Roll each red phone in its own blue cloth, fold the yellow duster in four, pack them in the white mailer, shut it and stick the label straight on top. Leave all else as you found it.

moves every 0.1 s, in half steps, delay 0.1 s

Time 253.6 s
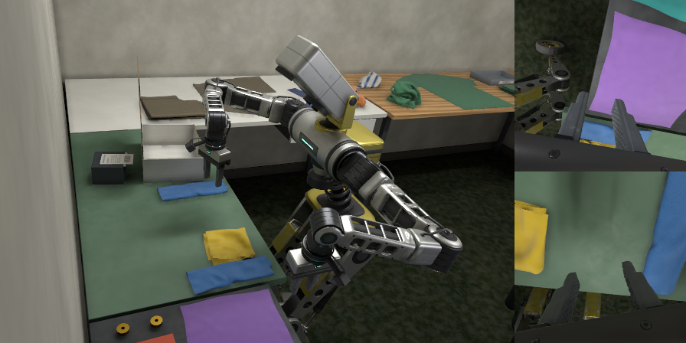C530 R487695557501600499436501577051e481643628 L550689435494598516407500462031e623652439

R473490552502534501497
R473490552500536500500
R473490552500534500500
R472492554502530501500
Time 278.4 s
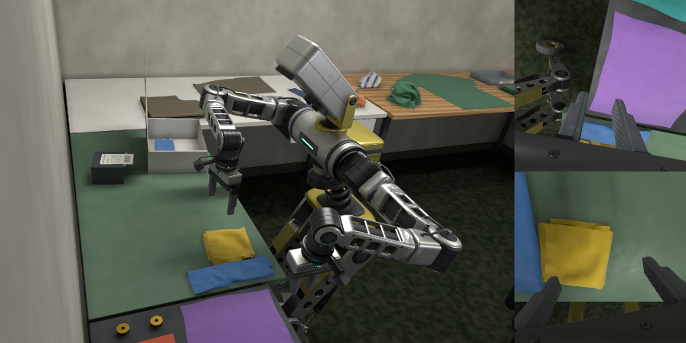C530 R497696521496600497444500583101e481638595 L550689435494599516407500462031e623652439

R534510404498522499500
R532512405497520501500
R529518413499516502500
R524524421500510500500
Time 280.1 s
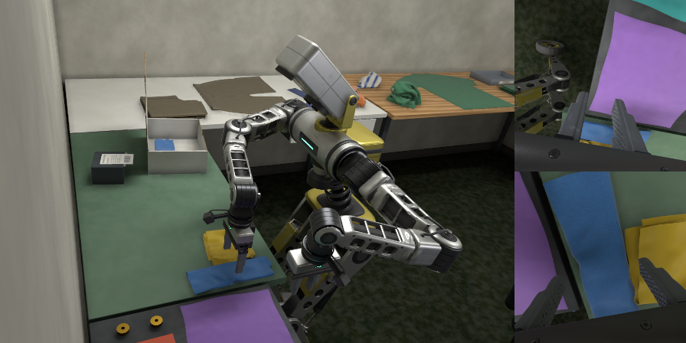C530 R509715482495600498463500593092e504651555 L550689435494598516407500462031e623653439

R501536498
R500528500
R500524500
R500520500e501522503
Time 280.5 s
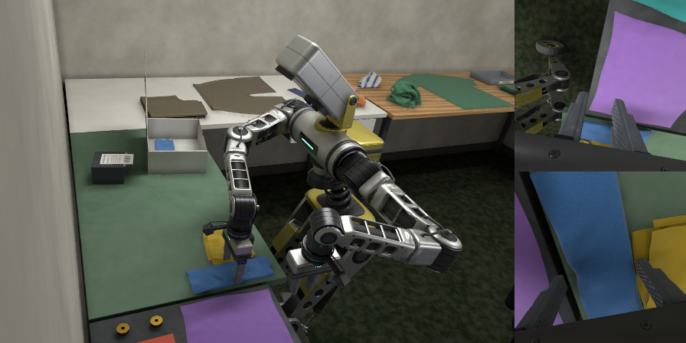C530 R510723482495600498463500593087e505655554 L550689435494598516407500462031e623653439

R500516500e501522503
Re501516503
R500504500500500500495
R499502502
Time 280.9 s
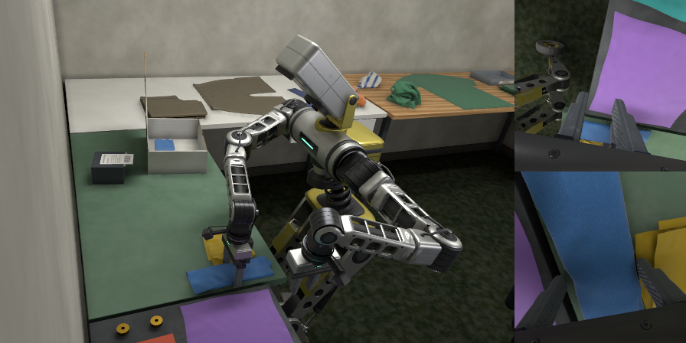C530 R510726482495600498463500593087e506659554 L550689435494598516407500462031e623652439

R499500504500500500497
R499500504
R499500502
hold
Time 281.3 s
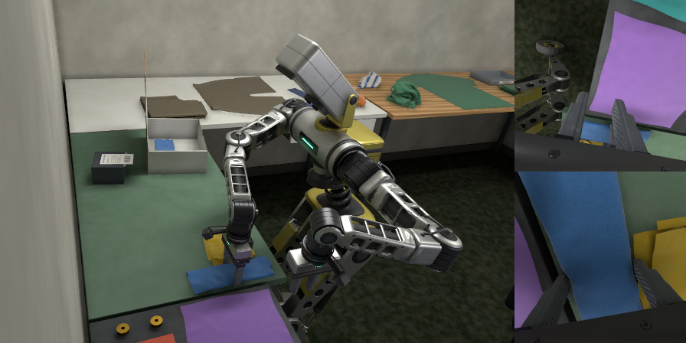C530 R509726483495600498463500593079e505660554 L550689435494598516407500462031e623652439

hold
R500500500500500500495
hold
R500500500500500500495
hold
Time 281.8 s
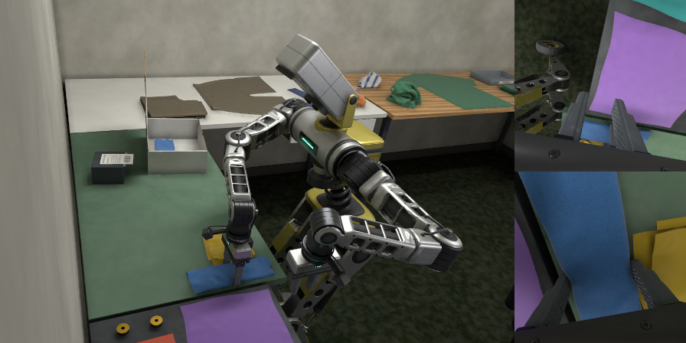C530 R509726483495600498463500593074e505660554 L550689435494598516407500462031e623652439

R500500500500500500495
hold
hold
hold
R500494500
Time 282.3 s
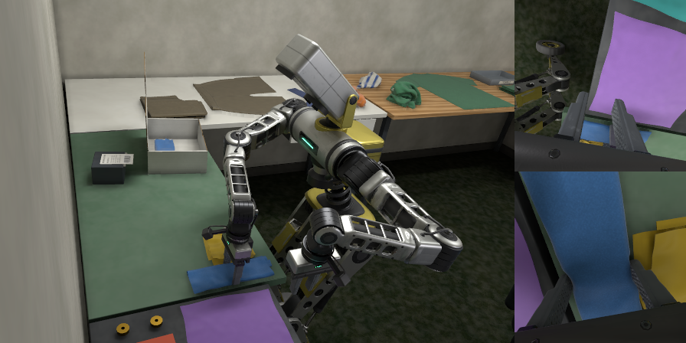C530 R509726483495600498463500593071e505660554 L550689435494598516407500462031e623652439

R500490500
R500482500
R500474500
R500464500
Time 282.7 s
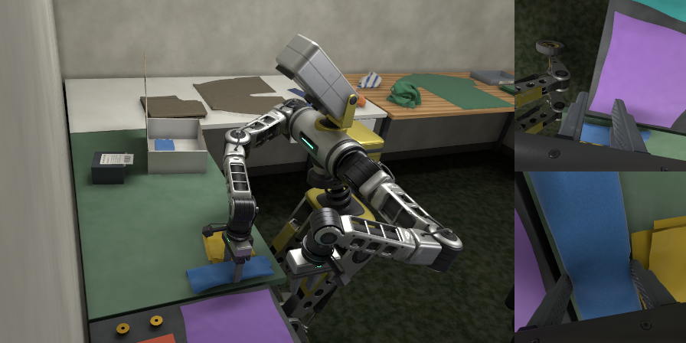C530 R509724483495600498463500593071e505659555 L550689435494598516407500462031e623652439

R500456500
R500454500
R500454500
R500454500
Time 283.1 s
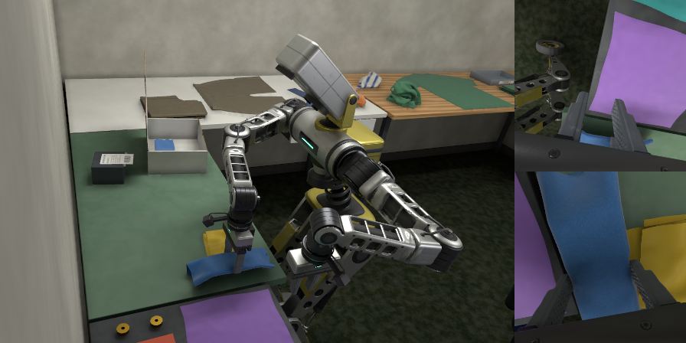C530 R509715483495600498463500593071e503654555 L550689435494598516407500462031e623652439

R500452500
R501450504
R501450509
R500468506
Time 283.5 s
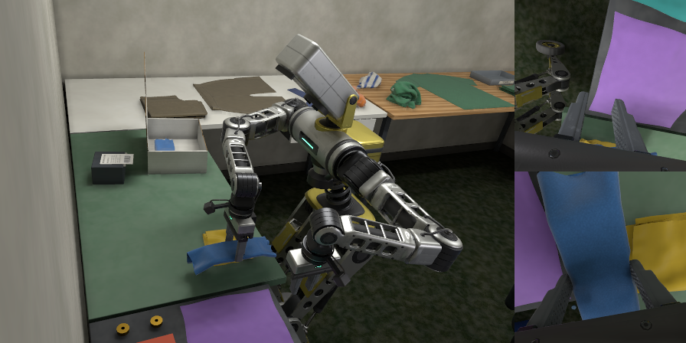C530 R509704483495600498463500593071e503648556 L550689435494598516407500462031e623652439

hold
R500498500
hold
hold
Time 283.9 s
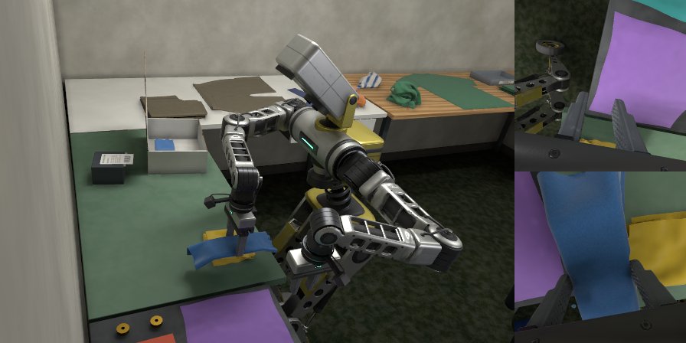C530 R509701484496600498463500593071e502646556 L550689435494598516407500462031e623652439

hold
hold
hold
hold
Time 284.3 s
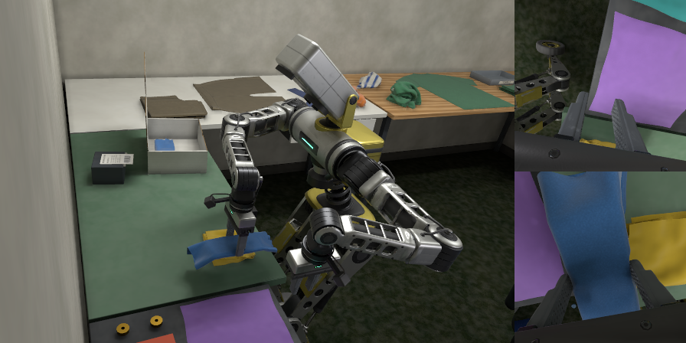C530 R509701484495600498463500593071e502646556 L550689435494598516407500462031e623652439

hold
hold
hold
hold
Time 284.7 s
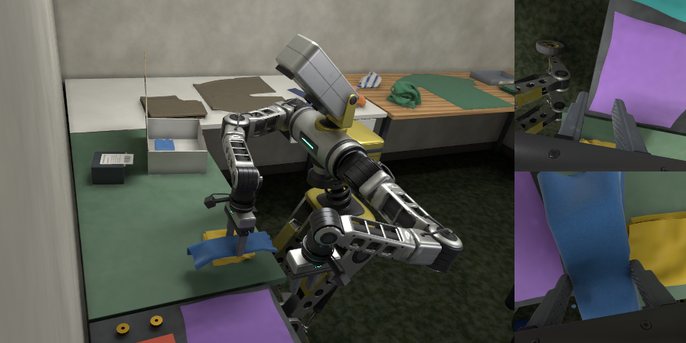C530 R509701484495600498463500593071e502646556 L550689435494598516407500462031e623652439

hold
hold
hold
hold
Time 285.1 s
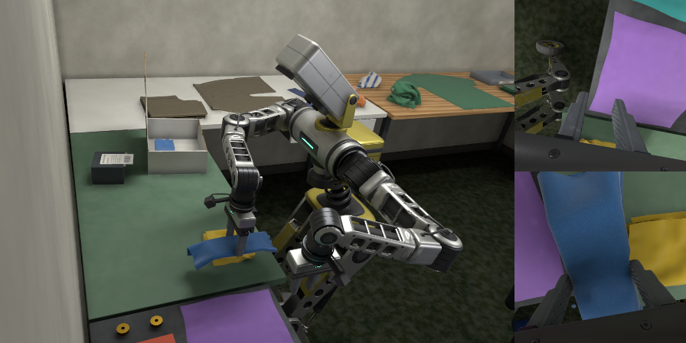C530 R509701484495600498463500593071e502646556 L550689435494598516407500462031e623652439

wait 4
R497496509500502500500
R494490523500506500500
R488482540500512500500
R485478554500516500500
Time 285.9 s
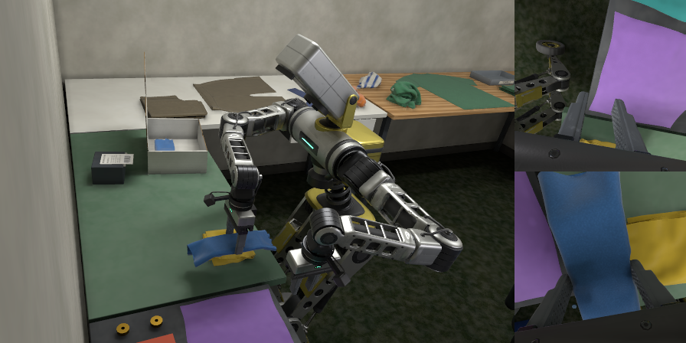C530 R509701486495600498464500593071e500646558 L550689435494598516407500462031e623652439

R483476566500520500500
R481474570500520500500
R481472570500520500500
R481472570503520499500
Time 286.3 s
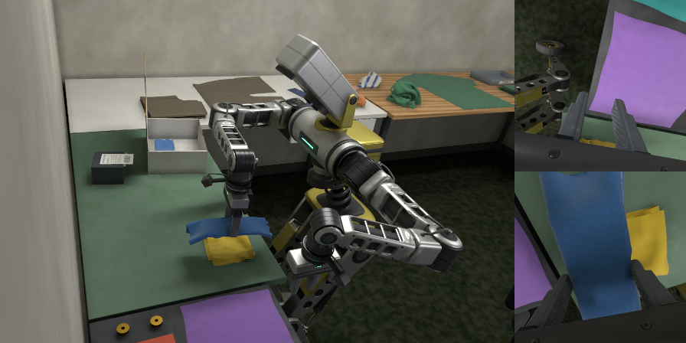C530 R505696500494600498478501597071e490642571 L550689435494598516407500462031e623652439

R481472572503522499500
R479474571501522498500
R476478574500524500500
R474482578502528501500
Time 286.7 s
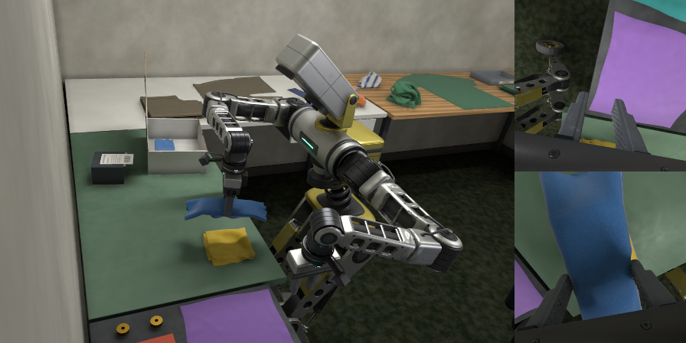C530 R501690515495600499494501600071e484639585 L550689435494598516407500462031e623652439

R472486579502530501500
R469490580500530500500
R469492582501530498500
R469490582501530498500
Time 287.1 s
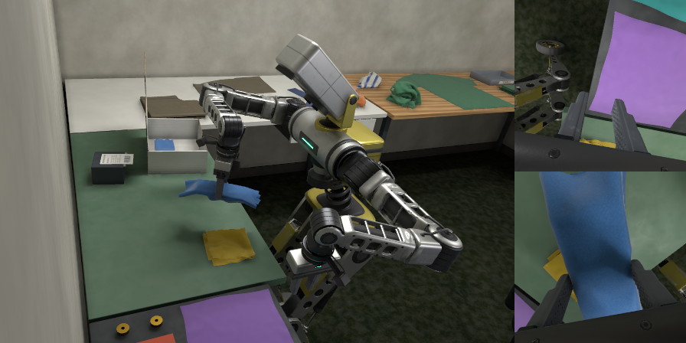C530 R495687532494600500516501599071e480638602 L550689435494598516407500462031e623652439

R469490580502532501500
R469490580502532501500
R469490582500530500500
R470488583500530500500
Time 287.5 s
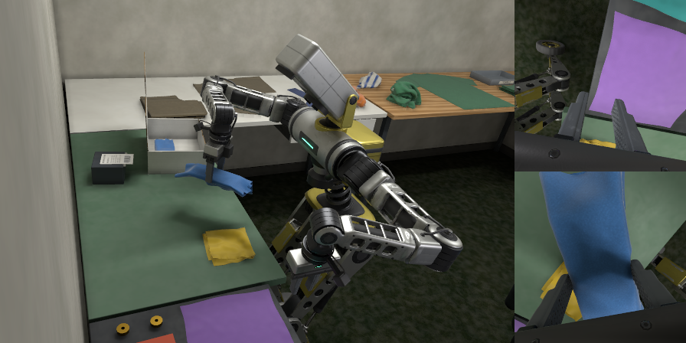C530 R488685550495600502539500592071e480638620 L550689435494598516407500462031e623652439

R470488583501532498500e524496583
R469490582503532499500
R469490582502530501500
R469490580500530500500
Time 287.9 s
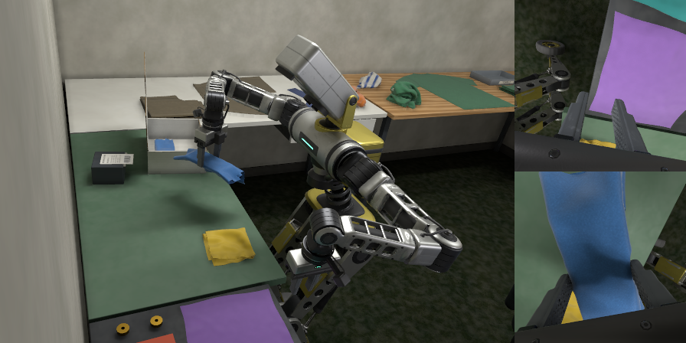C530 R481683569496600503560500580071e485638638 L550690435494598516407500462031e623653439

R469490580500532500500
R469490582502532501500
R469490582502532501500
R469490580500530500500
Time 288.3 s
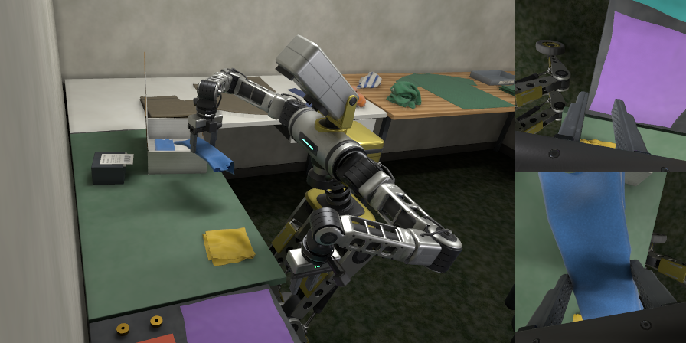C530 R475681587497600504577500564071e493641653 L550689435494598516407500462031e623653439

R470490578500530500500
R468490578502528501500
R468494571502522501500
R466496564500516500500
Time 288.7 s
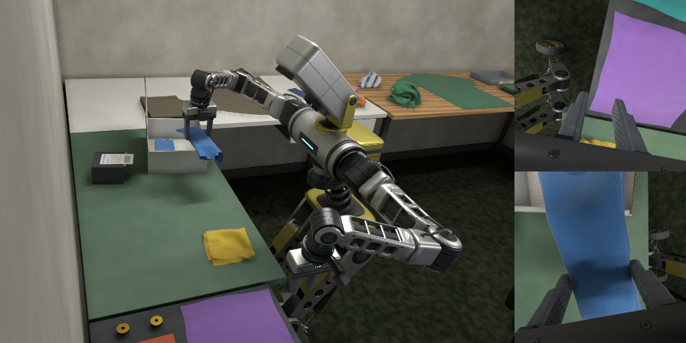C530 R468679604498600505589500545071e501643664 L550689435494598516407500462031e623653439

R464498559500510500500
R465500557500508500500
R465500556502506501500
R463500555502506501500
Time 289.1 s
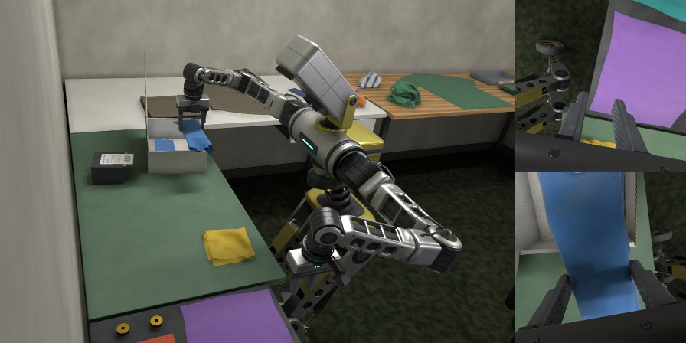C530 R460679618499600504593500537071e506645668 L550689435494598516407500462031e623653439

R464500553500506500500
R464500553500508500500
R465500556499508502500
R465500556501506503500
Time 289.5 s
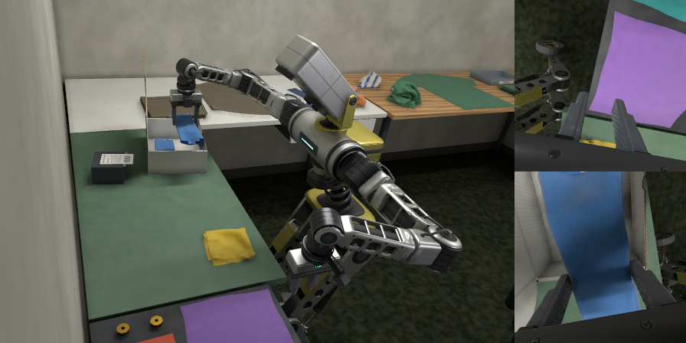C530 R453679630499600505595499532071e507646669 L550689435494598516407500462031e623653439

R463498555502506501500e501490498
R464498553500506500500e495490496
R464500553500506500500
R467504552502508501500
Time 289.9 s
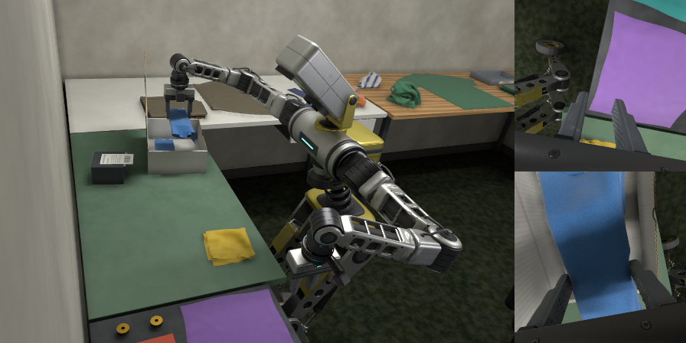C530 R445679642499600505596500527071e507645670 L550689435494598516407500462031e623652439

R472510543
R479518531499504502500
R486532516
R492540506
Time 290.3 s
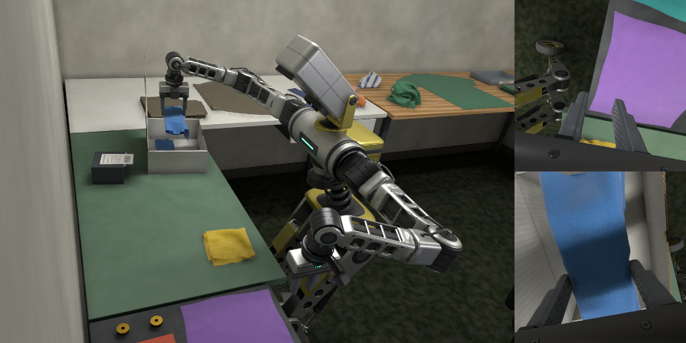C530 R439682652499600505597500523071e506645669 L550689435494598516407500462031e623652439

R496544499
R497546497
R497548497
R497546497
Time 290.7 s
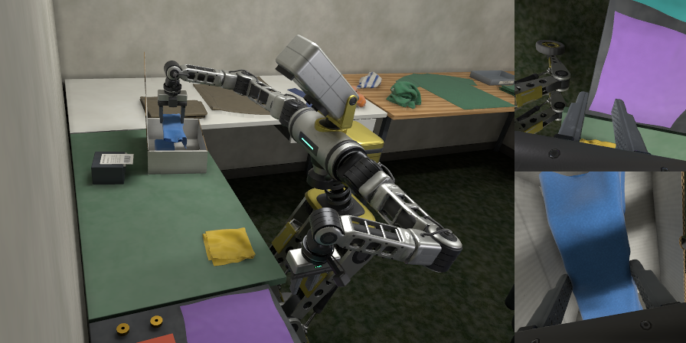C530 R437691652499600505597500523071e506647669 L550689435494598516407500462031e623652439

R496544499
R496540499
R496530499
R499520497
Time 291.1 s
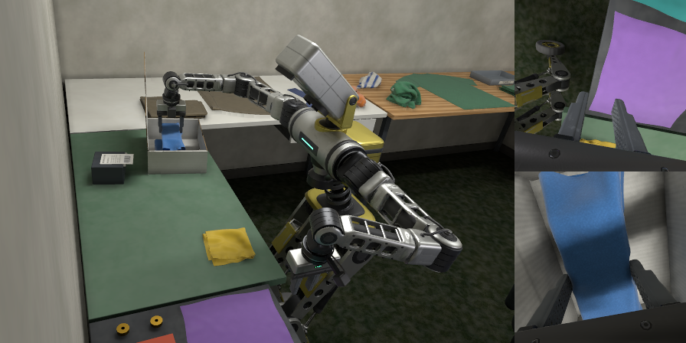C530 R436700652499600505597500523071e506649669 L550689435494598516407500462031e623652439

R499526497
R498536499
R500538500
R502532501
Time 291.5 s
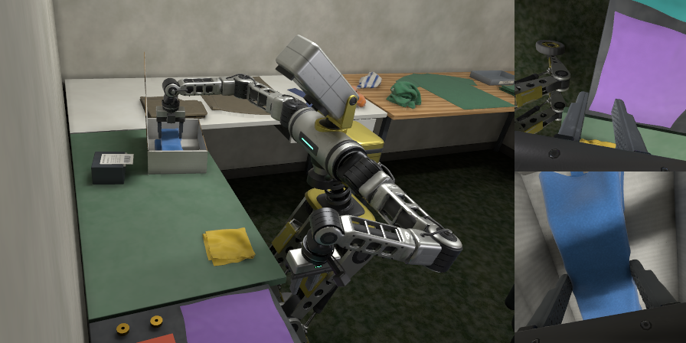C530 R436708651499600505597500523071e506650669 L550689435494598516407500462031e623652439

R510526501
R520520505
R525516507501500498500
R527514508501500496500
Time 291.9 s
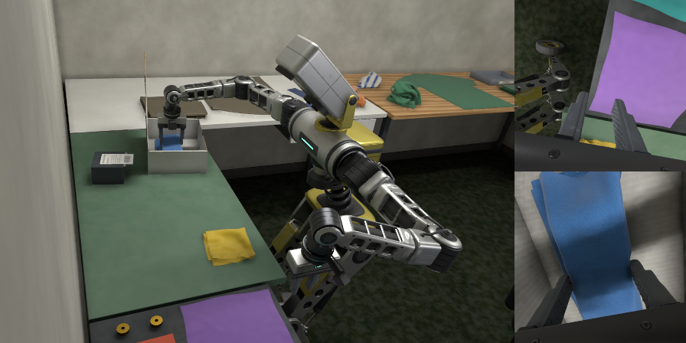C530 R438714652499600505597500523071e507652670 L550689435494598516407500462031e623652439

R528512506503500492500
R530508506503500491500
R530508506501500490500
R531508509501500490500
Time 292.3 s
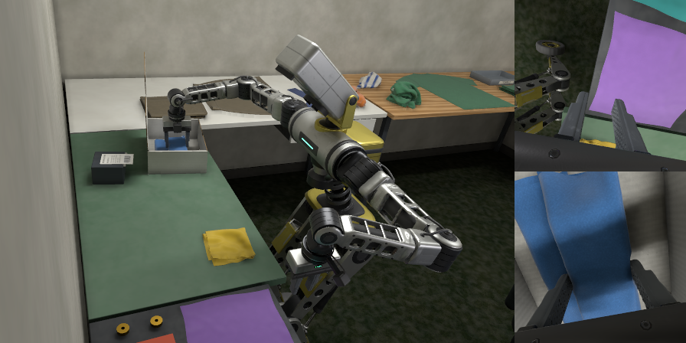C530 R444717653503600506597495523071e510652672 L550689435494598516407500462031e623652439

R530508506501500490500
R528508506501500490500
R521510505503500491500
R516514503503500492500
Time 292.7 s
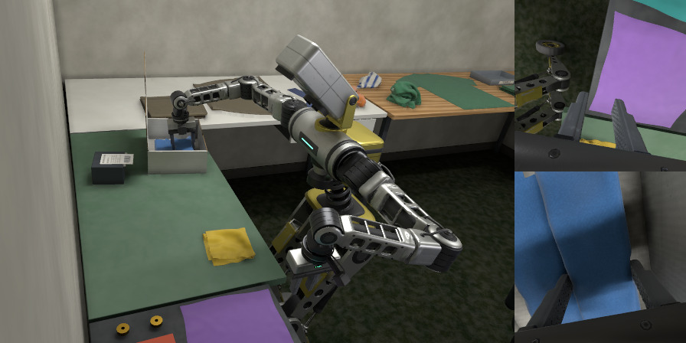C530 R450719655511599507597488522071e512652673 L550689435494598516407500462031e623652439

R512514502
R508514501501500498500
R504512501501500498500
R500508500
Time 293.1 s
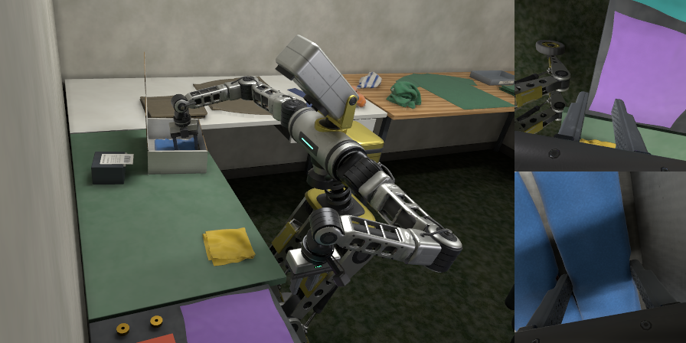C530 R453723655514599509596484522071e512653673 L550689435494598516407500462031e623652439

R500504500
hold
hold
hold
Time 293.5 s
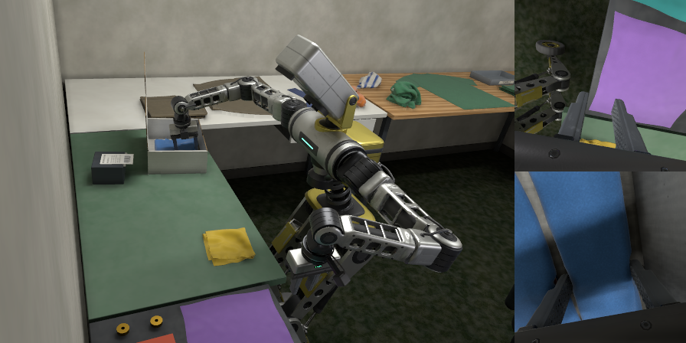C530 R453724655515598509596483522071e512653673 L550689435494598516407500462031e623652439

R500498500500500500510
R502498501500500500515
hold
R502498501
hold
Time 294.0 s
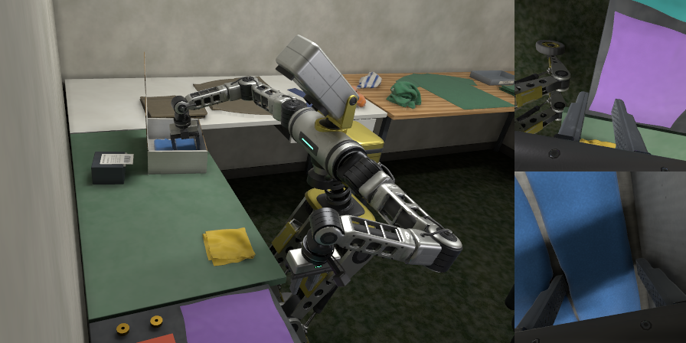C530 R454724655515598509596483522086e512653673 L550689435494598516407500462031e623652439

hold
R498492499
R497482497
R495470496
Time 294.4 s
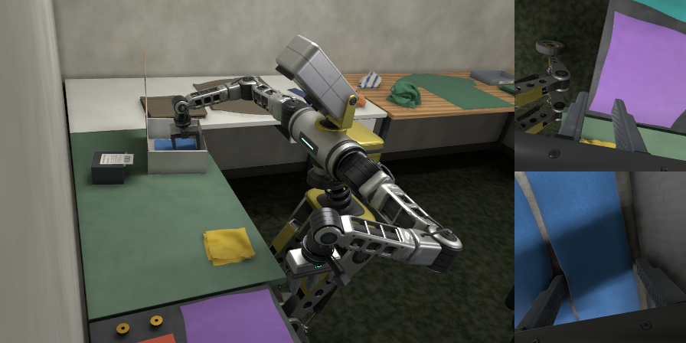C530 R454723655515598509596483522086e512653673 L550689435494598516407500462031e623652439

R495464496
R496474499
hold
hold
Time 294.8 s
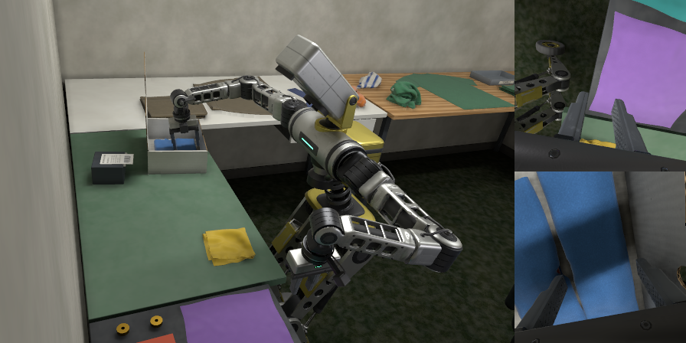C530 R453717655515598509596484522086e512652673 L550689435494598516407500462031e623652439

hold
R498490499499500502500
R496476501498500506497
R494456500497498509500
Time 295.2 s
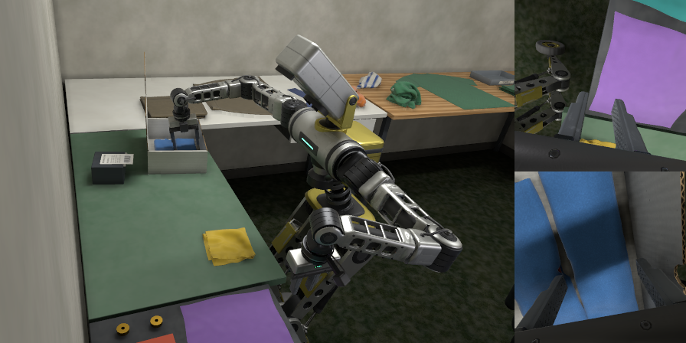C530 R452715655514599508596485522086e512652673 L550689435494598516407500462031e623652439

R491442501498496512497
R490432499497496514500
R491430497497496514497
R497440484496490511500
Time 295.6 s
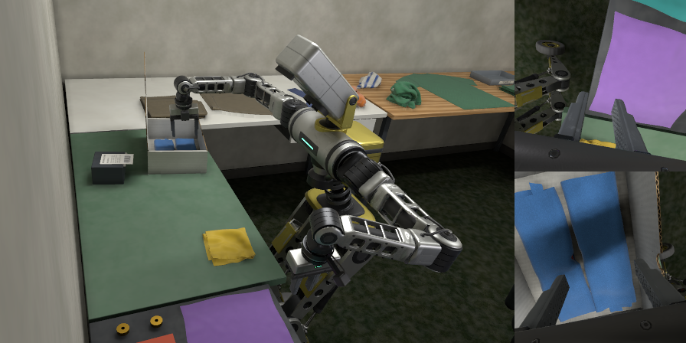C530 R451702655504600507597494525079e516650675 L550689435494598516407500462031e623652439

R508456467497484508500
R518474445500478506500
R528486427501472503495
R533494418502468501500
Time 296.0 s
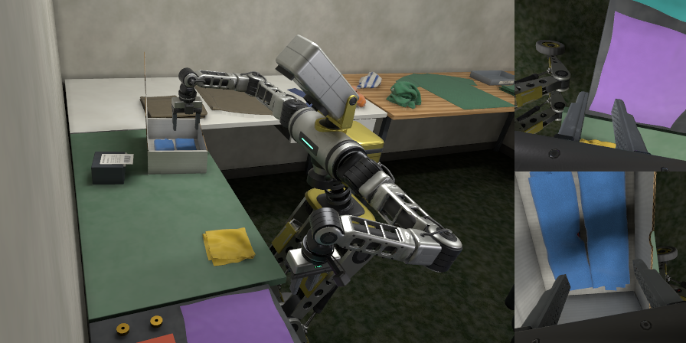C530 R453693646497600506592501538074e517649676 L550689435494598516407500462031e623652439

R535498415502466501497
R535498415500466500500
R533496414500466500497e476490485 Le501500498
R533496414500466500500
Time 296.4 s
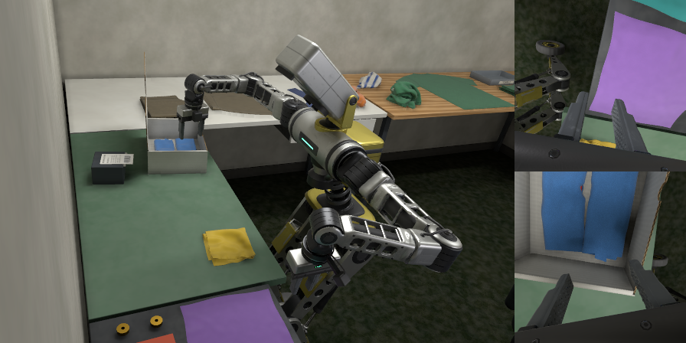C530 R460693627495600506580500560068e514649674 L550689435494598516407500462031e623652439

R533496414501466503497
R537498415502466501500
R535498415500466500497
R535498415500466500500e457484459
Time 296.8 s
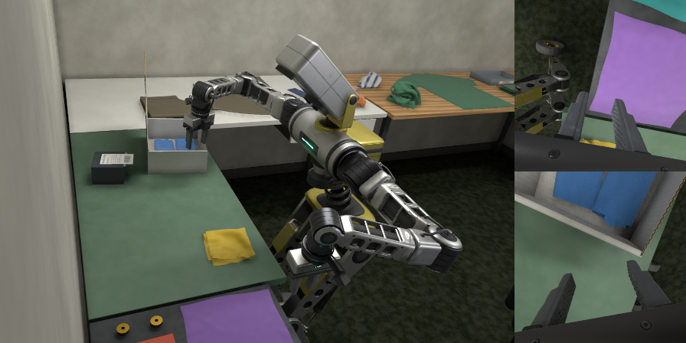C530 R468692608492600506561500579062e507647669 L550689435494598516407500462031e623652439

R535498415500466500497e455486454 Le503500499
R535498415501466503500e452492449
R535506415499466502497e453490441
R534512417499468502500
